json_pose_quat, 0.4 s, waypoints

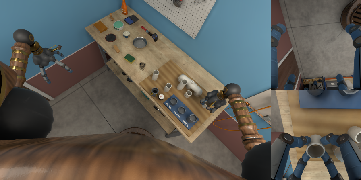R 495 -482 113, 1 -1 -100, 99 12 1, 42, tips 0 -31 178, 30 0 178, 0 30 179, -31 0 178. L 466 666 308, 0 0 -100, 0 -100 0, 195, tips 0 110 179, 110 0 179, 0 -110 179, -110 0 179. Base. Camera 91 13 1092, 38 8 -92, 20 -98 0
{"right": {"position": [0.495, -0.482, 0.113], "rotation": [0.006, 0.664, 0.748, 0.000], "gripper": 0.042, "thumb": [0.000, -0.031, 0.178], "index": [0.030, 0.000, 0.178], "middle": [0.000, 0.030, 0.179], "ring": [-0.031, 0.000, 0.178]}, "left": {"position": [0.466, 0.666, 0.308], "rotation": [0.001, 1.000, 0.000, -0.001], "gripper": 0.195, "thumb": [0.000, 0.110, 0.179], "index": [0.110, 0.000, 0.179], "middle": [0.000, -0.110, 0.179], "ring": [-0.110, 0.000, 0.179]}, "base": [0.000, 0.000, 0.000]}

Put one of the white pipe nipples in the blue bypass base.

{"right": {"position": [0.433, -0.332, 0.144], "rotation": [0.000, 0.663, 0.749, -0.001], "gripper": 0.027, "thumb": [0.000, -0.020, 0.173], "index": [0.014, 0.000, 0.171], "middle": [0.000, 0.012, 0.170], "ring": [-0.014, 0.000, 0.171]}, "left": {"position": [0.467, 0.666, 0.308]}}
